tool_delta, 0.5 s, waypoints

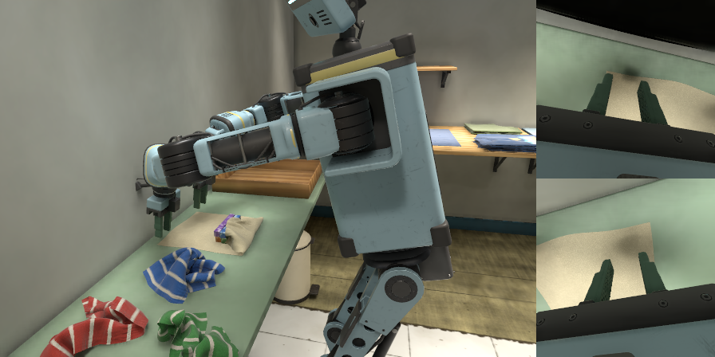R -247 488 1204, -15 99 3, 29 1 96, 36. L -335 510 1046, -16 99 5, 29 0 96, 36. Base. Camera 548, -1 32 95, 100 3 0

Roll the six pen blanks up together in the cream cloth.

R525511549500502500500 L498501520500500500500 B500500500
